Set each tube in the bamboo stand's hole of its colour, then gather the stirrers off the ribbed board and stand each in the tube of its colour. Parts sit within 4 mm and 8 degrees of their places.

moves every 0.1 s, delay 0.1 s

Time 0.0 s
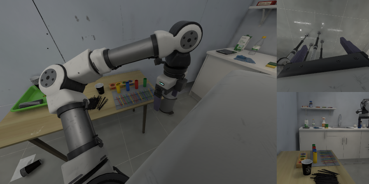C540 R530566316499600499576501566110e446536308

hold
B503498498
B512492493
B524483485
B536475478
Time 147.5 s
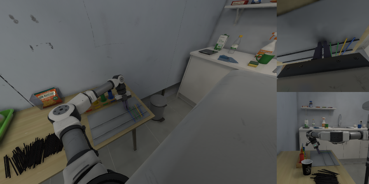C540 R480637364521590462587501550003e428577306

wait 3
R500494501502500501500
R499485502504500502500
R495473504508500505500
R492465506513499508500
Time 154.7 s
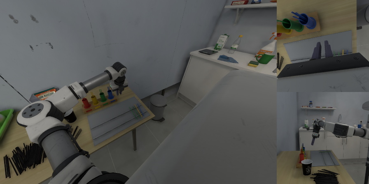C540 R468613379487598515584503554013e422564299

R518516495484501489500
R517516495484501489500
R516516495484501489500
R515516495484502489500
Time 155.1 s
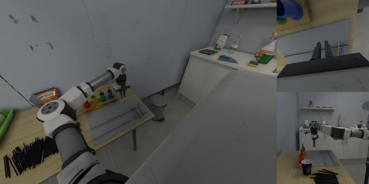C540 R475620377503600491586502552013e427571305

R514516494484502489500e514509514
R513515494484502489500e515505514
R511512494485501490500e513504511
R508510494487501491500e511502509
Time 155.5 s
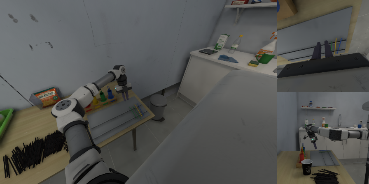C540 R481625374517593469587501549013e433573311

R505509495492501495500
R503508497497500498500
R502505498
hold
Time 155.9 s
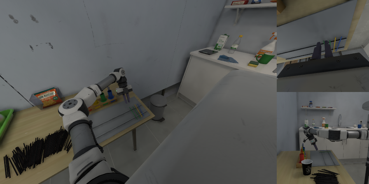C540 R482629373521590462587500549013e434575312

R500501500500500500500
hold
R500500500
hold
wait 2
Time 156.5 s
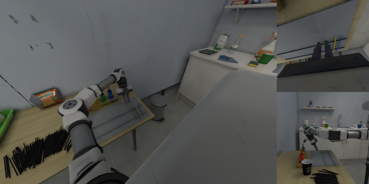C540 R482629373522590462587500549013e434575312

R503508495
R507516491500501500500
R506519491
R504516495
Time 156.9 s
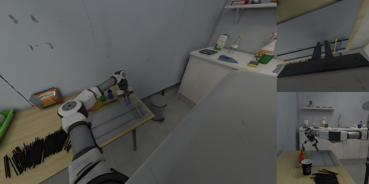C540 R484635370521590462588500548013e433578311

R501511497
R500506499
R500502500
hold
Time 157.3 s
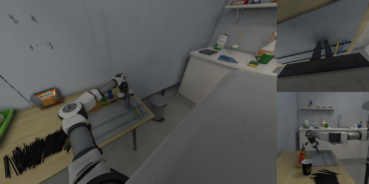C540 R484637369521590462588500548013e433579311

R500501500500500500487
hold
hold
hold
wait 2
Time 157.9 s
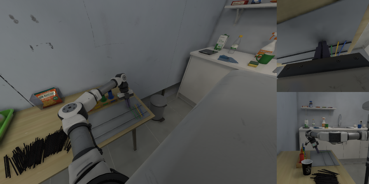C540 R484637369521590462588500548003e433579311

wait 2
R500493501501500501500
R498484501503500503500
R493473502508499506500
R489465504513499508500
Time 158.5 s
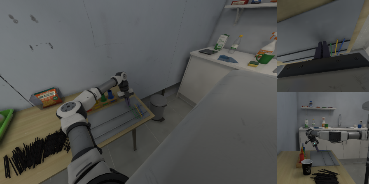C540 R483631370517593467587501549003e431575309

R485461505516499510500
R484460505516498511500
R481459506516498511500
R479459506516499510500
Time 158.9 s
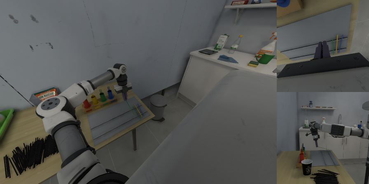C540 R475613373502600492586503551003e426561303

R477460506516499510500
R476461506516498511500
R475462507516498511500
R474463507516499511500
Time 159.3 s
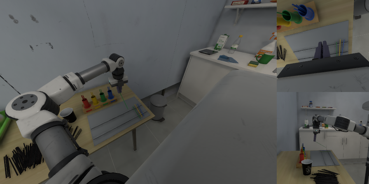C540 R467599375488599512584503553003e422550294

R473465506516499511500
R472466506516498511500e492486479
R472468507516498511500e490497482
R472470507516498511500e490499482
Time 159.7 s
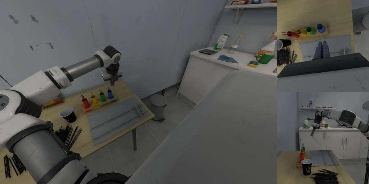C540 R454583378472589536583503556003e419544285

R472472506516499511500e489505484
R472474506516499511500e488507484
R473478506516498511500e489504483
R474481506517498511500
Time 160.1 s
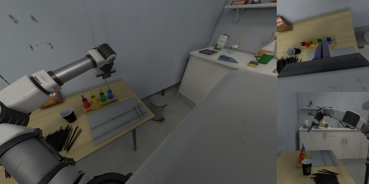C540 R444574381460575552581503558003e415545278

R475484505517498511500
R476487504516499511500
R479491504515499510500
R483495504513499509500
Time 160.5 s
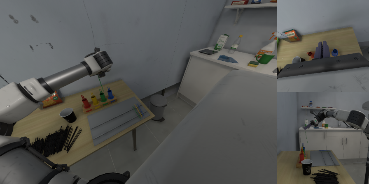C540 R434568383449554566580501561003e411545271

R488498503510499507500
R494500501507499504500
R497500500
R499500500501500501500
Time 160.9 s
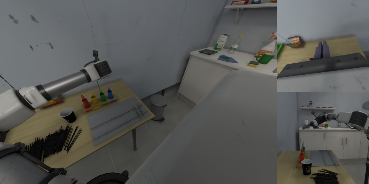C540 R431568383445543571579500562003e410547269

hold
hold
R499509500
R499519500
